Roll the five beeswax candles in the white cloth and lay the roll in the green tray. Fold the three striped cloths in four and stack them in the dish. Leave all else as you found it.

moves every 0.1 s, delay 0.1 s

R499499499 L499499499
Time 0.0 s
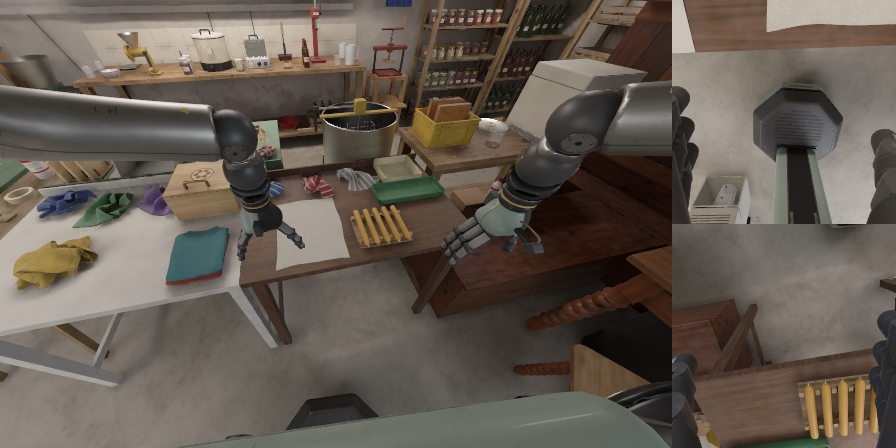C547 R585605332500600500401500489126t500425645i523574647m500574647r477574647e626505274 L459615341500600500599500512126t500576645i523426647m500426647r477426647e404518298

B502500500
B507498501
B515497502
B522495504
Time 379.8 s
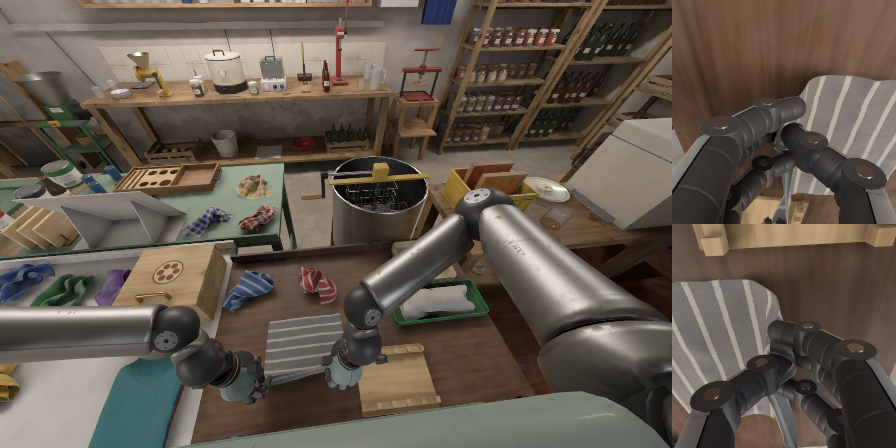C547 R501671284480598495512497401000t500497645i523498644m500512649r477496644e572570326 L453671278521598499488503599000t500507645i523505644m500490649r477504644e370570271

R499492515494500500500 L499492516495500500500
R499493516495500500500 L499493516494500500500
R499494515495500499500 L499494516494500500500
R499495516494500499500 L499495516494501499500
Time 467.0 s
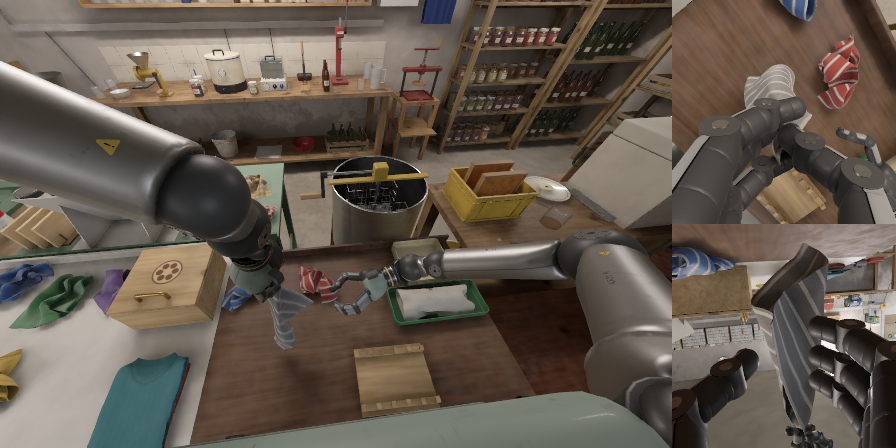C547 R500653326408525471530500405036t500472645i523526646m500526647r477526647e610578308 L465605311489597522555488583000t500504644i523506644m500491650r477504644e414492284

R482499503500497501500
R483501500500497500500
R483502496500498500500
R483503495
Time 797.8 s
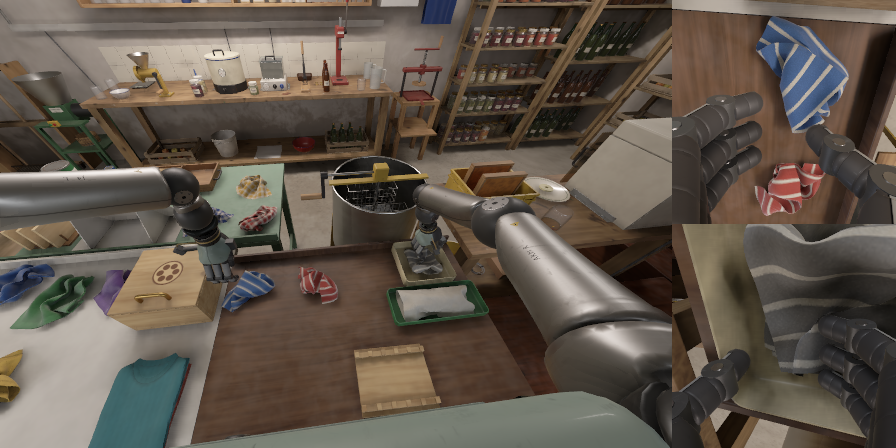C547 R594682388532595503406532488051t500465645i523533647m500534647r477533647e579575323 L421644342499600500488500599032t500526645i523476647m500476647r477476646e383538288

R503499499501500497500t500505500i500495500m500494500r500495500
R503500498500500497500t500505500m500495500r500495500
R502499498500500498500t500505500i500495500m500495500r500495500
R503499498500500498500t500501500i500499500m500499500r500499500
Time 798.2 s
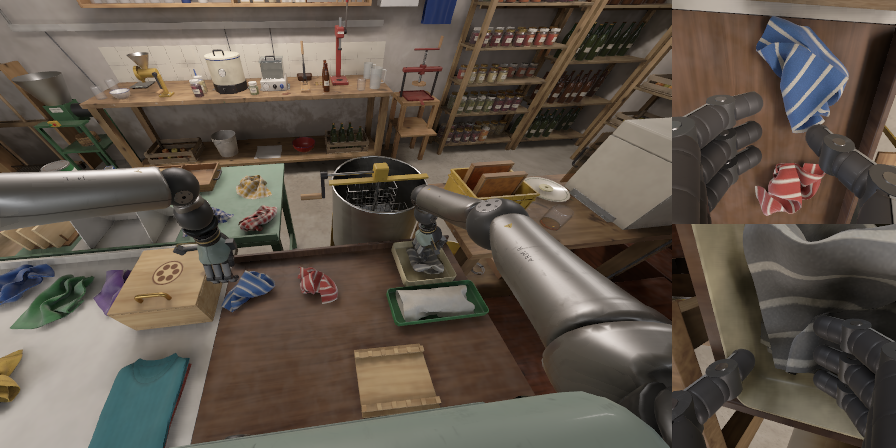C547 R596683389535594504407535488041t500470645i523529647m500528647r477528647e577576323 L421644342499600500488500599032t500526645i523476647m500476647r477476646e383538288

R504499498501500497500t500504500i500498500m500498500r500498500
R503499497501500497500t500501500
R503499498500500497500t500505500i500495500m500495500r500495500
R503499498500500497500t500505500m500495500r500495500
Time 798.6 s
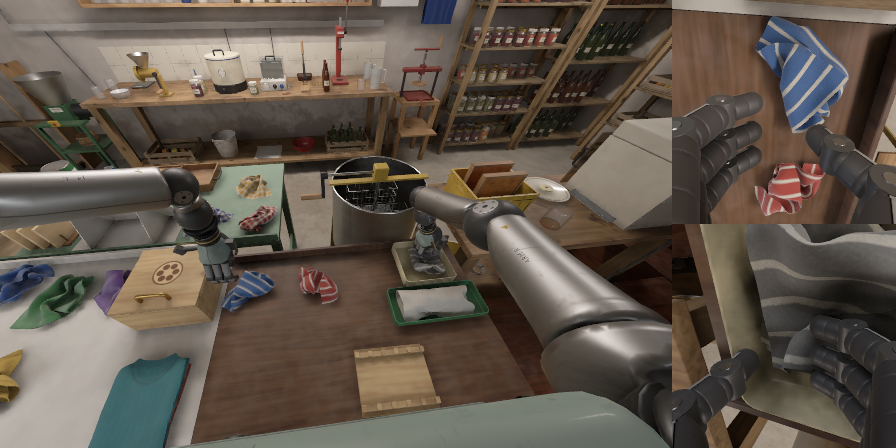C547 R597683389539592504409539489036t500473645i523526646m500526647r477526647e575578323 L421644342499600500488500599032t500526645i523476647m500476647r477476646e382538288

R502499498501500498500i500495500m500495500r500495500
R503498498501500498500t500502500i500499500m500499500r500499500
R503498498500500498500t500505498i500497499m500497499r500497499
R503499497500500498500t500500501i500501500m500499500r500499500
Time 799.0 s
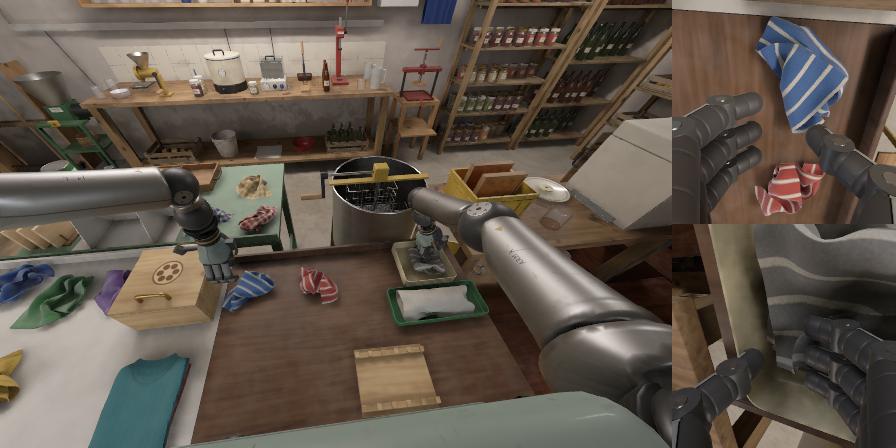C547 R599683389542591505410542489028t500477645i523522646m500522646r477522646e574579323 L421644342499600500488500599032t500526645i523476647m500476647r477476646e383538288

R502499497500500498500t500504499i500498500m500498500r500498500
Rt500506499i500497500m500497500r500497500
Rt500500501i500501500m500501500r500501500
Ri500500501m500501500r500501500
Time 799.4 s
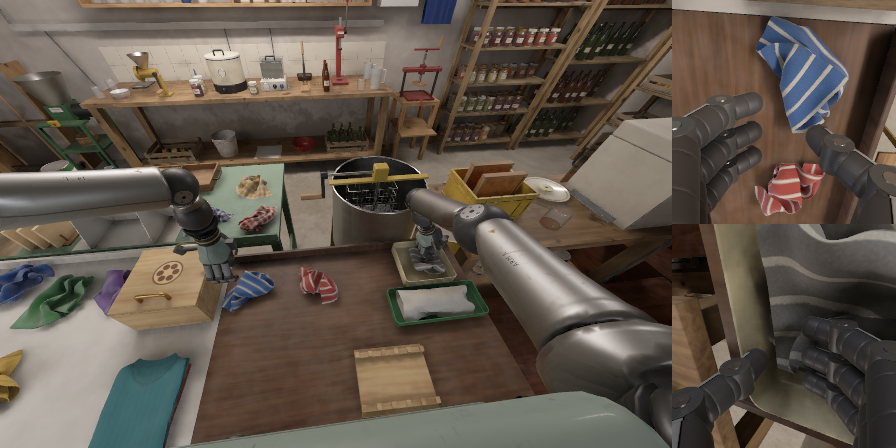C547 R599683389544590505411544489022t500481644i523521646m500520646r477520646e572579323 L421644342499600500488500599032t500526645i523476647m500476647r477476646e383538288

Rt500496501m500501500
hold
Ri500499500
R501497497501500500500
R502495497
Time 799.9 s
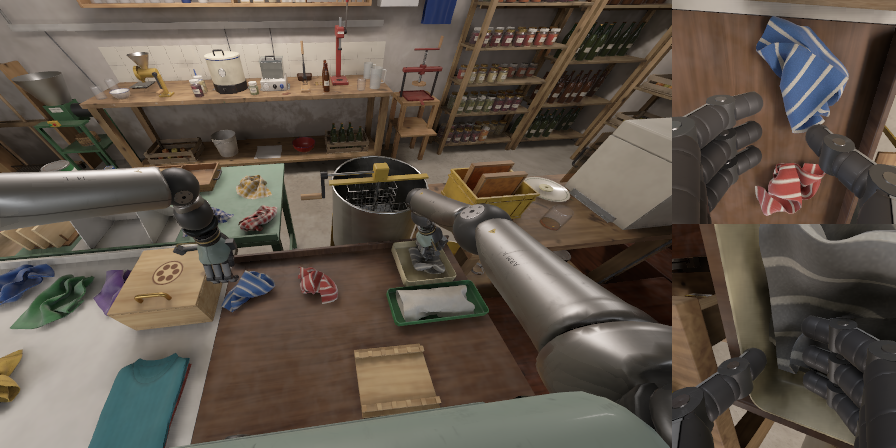C547 R599683389544590505411544489027t500477645i523521647m500521646r477521646e574579323 L421644342499600500488500599032t500526645i523476647m500476647r477476646e383538288

R503493497
R503492497500500501500
R503490497500501502500
R501489497500500503500
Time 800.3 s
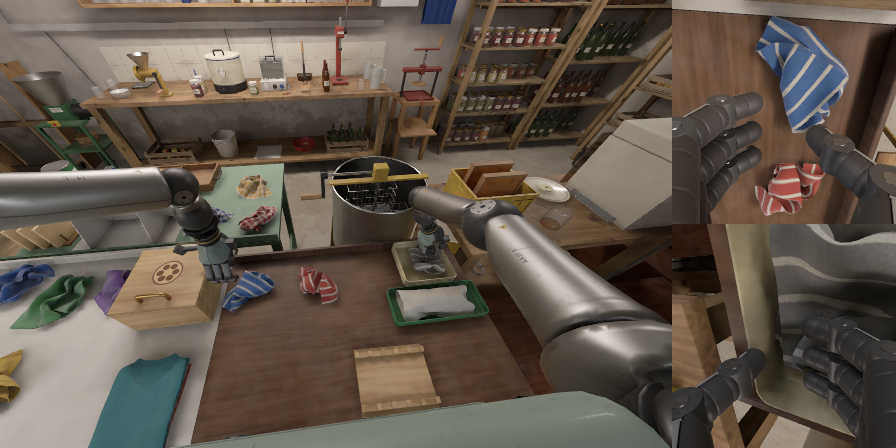C547 R600681389543590505410543489027t500477645i523521647m500521646r477521646e578575323 L421644342499600500488500599032t500526645i523476647m500476647r477476646e383538288

R499488498500500504500
R499488498500500504500
R500488498499500504500
R499487498499500504500t500498500i500502499m500501500r500502500
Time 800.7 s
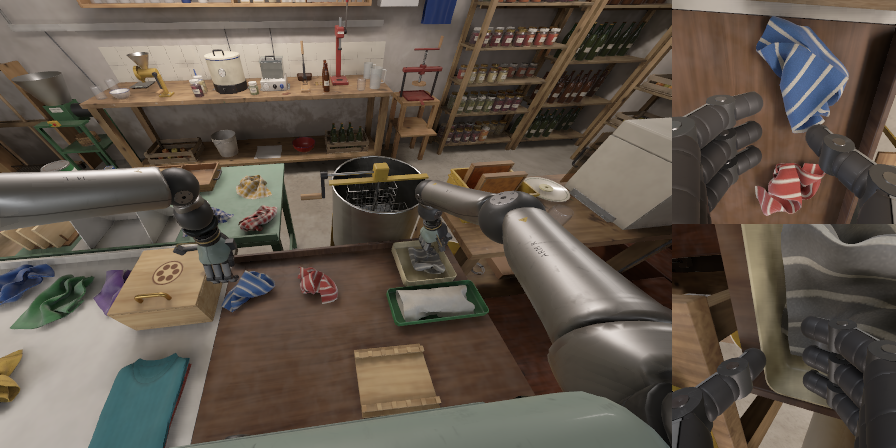C547 R600676389538592505408538489027t500477645i523521647m500521646r477521646e584570323 L421644342499600500488500599032t500526645i523476647m500476647r477476646e383538288

R498488498500500504500t500495500i500505499m500505500r500505500
R497489498500500504500t500491500i500509500m500508500r500509500
R496489498499500505500t500489500i500511500m500511500r500510500
R494490499499500506500m500508500r500508500
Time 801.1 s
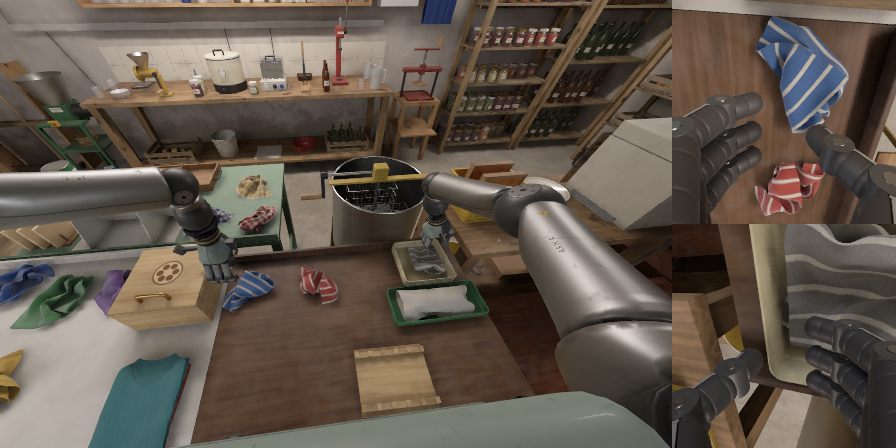C547 R599671389532595504406532489037t500472645i523527646m500526646r477527646e588566322 L421644342499600500488500599032t500526645i523476647m500476647r477476646e383538288

R494490499499500506500i500505500
R495490499499500505500
R494490498500500505500
R494490498500500506500
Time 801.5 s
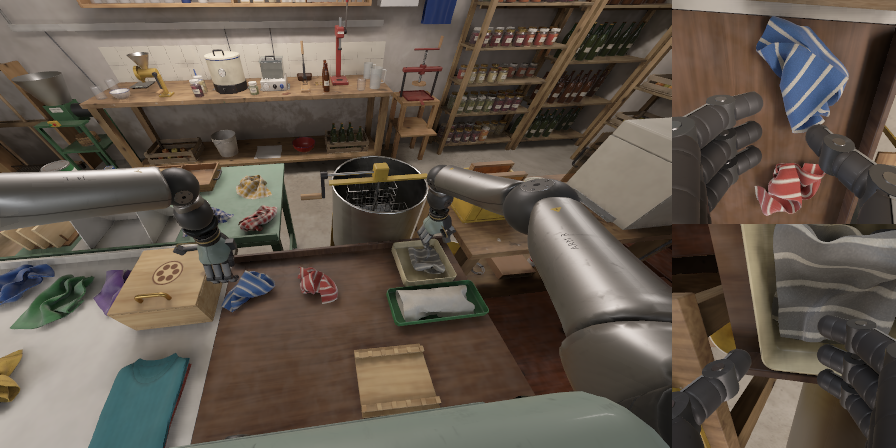C547 R596667390524597503404524488050t500466645i523533646m500533646r477533646e591563322 L421644342499600500488500599032t500526645i523476647m500476647r477476646e383538288

R495490499499500506500
R494490499499500505500
R494490499499501505500
R494490499499500506500
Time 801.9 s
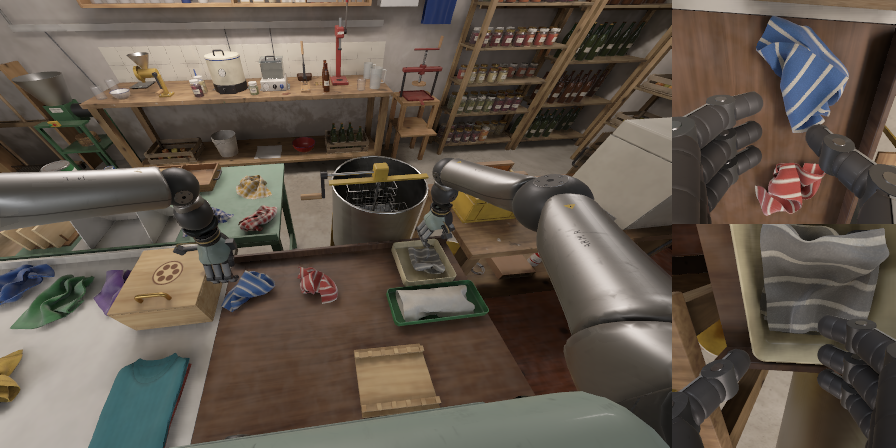C547 R593663390516599502402516488050t500465645i523533646m500533646r477533646e593561321 L420644342499600500488500599032t500526645i523476647m500476647r477476646e382538288

R495491499500500505500
R496492498500500504500
R497494498500500503500
R498495498500500502500
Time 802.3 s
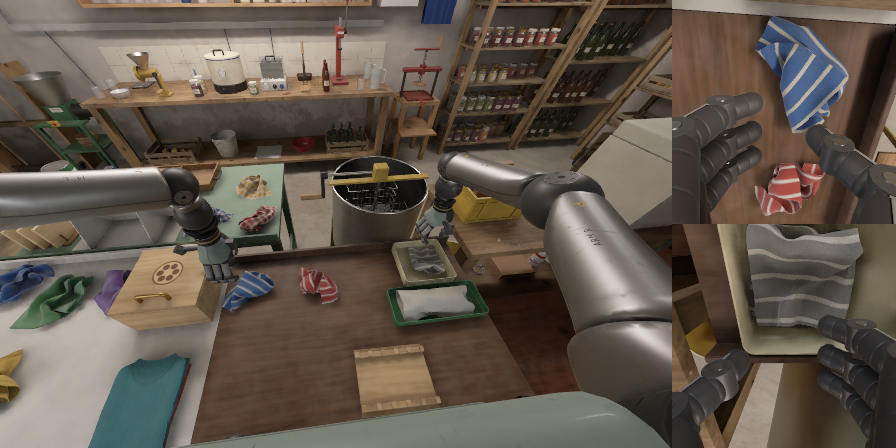C547 R591660390509600502401509488050t500465645i523533646m500533646r477533646e595560321 L421644342499600500488500599032t500526645i523476647m500476647r477476646e382538288

hold
hold
hold
R497498496500498501500t500504500i500497500m500497500r500497500
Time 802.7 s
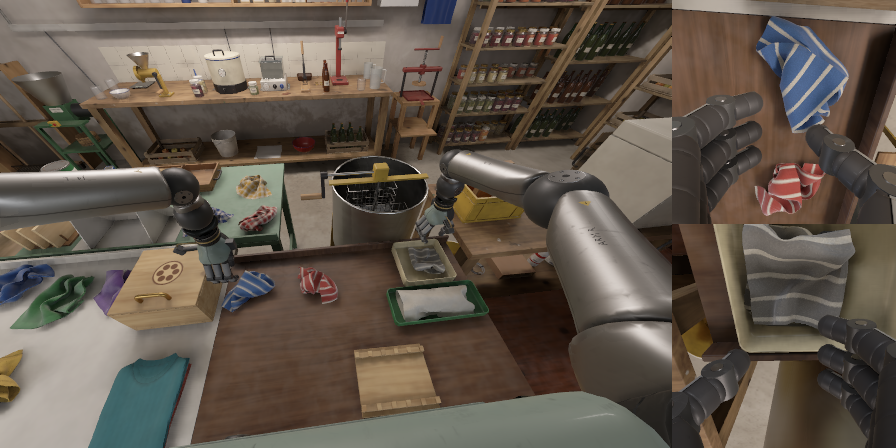C547 R591659390507600502401508488050t500465645i523533646m500533646r477533646e595559320 L421644342499600500488500599032t500526645i523476647m500476647r477476646e383538288

R494496493499495501500t500502500i500499500m500499500r500499500
R491495489499491501500t500505499i500497500m500497500r500497500
R487494487499488501500t500502500
R485492485499486501500t500502500i500499500m500499500r500499500
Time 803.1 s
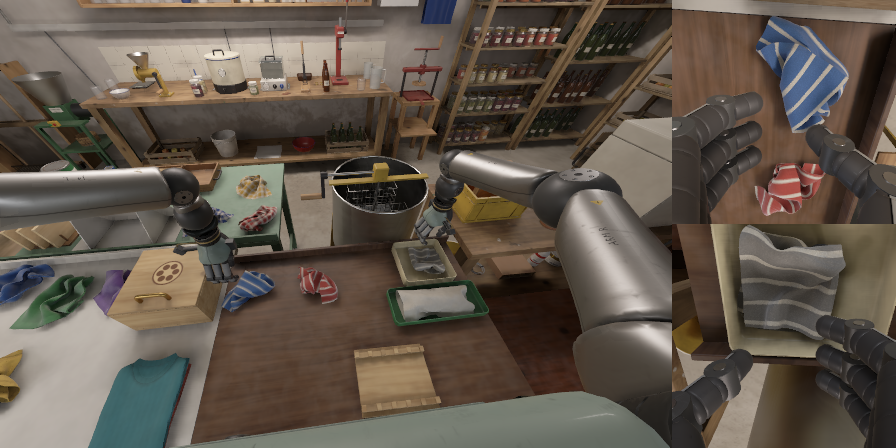C547 R587657386506600501403506476045t500469645i523531647m500531646r477531646e599557319 L421644342499600500488500599032t500526645i523476647m500476647r477476646e382538288

R483491483499484502500t500506499i500497499m500497499r500497499
R482491482499483502500t500501500i500498500m500498500r500498500
R482491483499483502500t500503500i500498500m500498500
R482491483499483502500t500499501i500500501m500500501
